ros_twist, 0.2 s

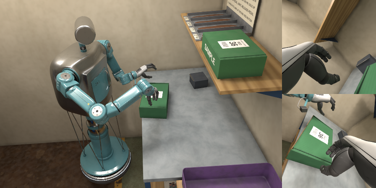R 521 -54 1020, 2 4 -100, 13 99 4, 39, tips 15 22 123, 21 75 125, 4 77 125. L 424 268 1026, 58 61 -53, -37 -39 -85, 55, tips 15 -12 124, 21 -82 125, 4 -82 125. Base. Camera 883 -1094 1901, -31 74 -60, 94 33 -8

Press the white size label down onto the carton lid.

right_twist: {linear: {x: -0.045, y: 0.206, z: -0.045}, angular: {x: -0.02, y: 0.01, z: -0.18}}
right_gripper: {position: 0.036}
right_thumb: {thumb_x: -0.002, thumb_y: -0.005, thumb_z: 0.005}
right_index: {index_x: 0.000, index_y: 0.000, index_z: 0.000}
right_middle: {middle_x: 0.000, middle_y: -0.009, middle_z: 0.002}
left_twist: {linear: {x: 0.000, y: 0.000, z: 0.000}, angular: {x: 0.00, y: 0.00, z: 0.00}}
left_gripper: {position: 0.056}
left_thumb: {thumb_x: 0.000, thumb_y: 0.000, thumb_z: 0.000}
left_index: {index_x: 0.000, index_y: 0.000, index_z: 0.000}
left_middle: {middle_x: 0.000, middle_y: 0.000, middle_z: 0.000}
cmd_vel: {linear: {x: 0.000, y: 0.000}, angular: {z: 0.00}}
